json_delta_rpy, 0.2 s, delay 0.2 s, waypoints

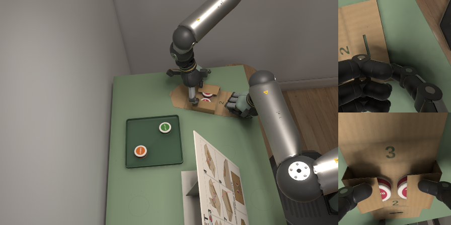R 582 -170 31, -26 5 -96, -25 -97 2, 54, tips 0 -36 133, 23 103 129, 0 36 136, -23 103 129. L 433 -85 16, 14 -31 -94, -81 51 -29, 0, tips 0 -1 144, 23 -11 108, 0 -11 108, -23 -11 108. Camera 642 550 955, 5 -57 -82, -100 0 -6

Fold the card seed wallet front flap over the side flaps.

{"right": {"position": {"x": -0.6, "y": -2.1, "z": -6.0}, "rotation": {"roll": -0.6, "pitch": -0.1, "yaw": -0.4}, "grip": 0.44, "thumb": {"thumb_x": 0.0, "thumb_y": -0.5, "thumb_z": 2.0}, "index": {"index_x": 0.0, "index_y": 0.0, "index_z": -0.4}, "middle": {"middle_x": 0.0, "middle_y": 0.7, "middle_z": -0.1}, "ring": {"ring_x": 0.0, "ring_y": 0.3, "ring_z": 0.1}}, "left": {"position": {"x": 1.3, "y": 0.0, "z": 7.9}, "rotation": {"roll": 0.2, "pitch": 0.1, "yaw": -0.4}, "thumb": {"thumb_x": 0.0, "thumb_y": 4.6, "thumb_z": 2.9}, "index": {"index_x": 0.0, "index_y": 0.3, "index_z": 0.6}, "middle": {"middle_x": 0.0, "middle_y": -0.3, "middle_z": 0.5}, "ring": {"ring_x": 0.0, "ring_y": 0.3, "ring_z": 0.6}}}
